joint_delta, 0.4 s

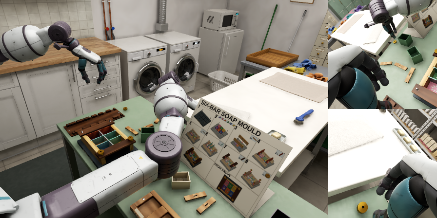R joints 130 24 -84 59 52 -103 95, 996 -245 84, 0 0 -100, 40 -92 0, 31, tips 21 32 153, 33 83 155, 9 84 154. L joints 151 53 -88 98 107 -72 4, 755 182 284, -1 -1 -100, -71 71 0, 31, tips 21 -32 153, 34 -83 155, 9 -83 154. Torso joints 262. Base. Camera 116 -647 728, 72 46 -52, 56 -83 4

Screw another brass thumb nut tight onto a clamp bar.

R501500500500500499500501t500500500m500500500 L514489513430417449598499t500501500i500500500m500500500 T499 B500500500
